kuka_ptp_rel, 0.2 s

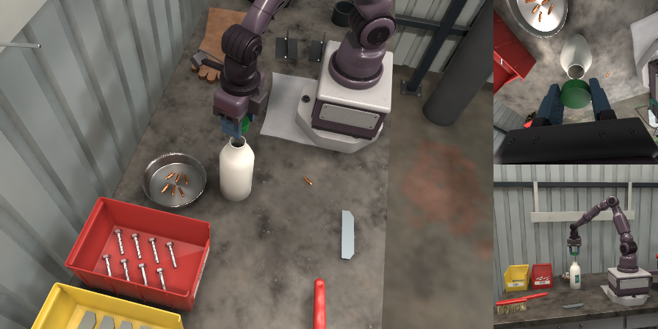R joints -24 19 35 110 -14 54 -98, 220 295 255, 0 0 -100, -29 -96 0, 40. Camera 116 777 839, 9 -55 -83, -97 -23 5

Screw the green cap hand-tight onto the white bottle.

PTP_REL {A1 -0.93, A2 2.35, A3 -0.91, A4 1.52, A5 -1.98, A6 -3.45, A7 1.60}
GRIP(30.1)
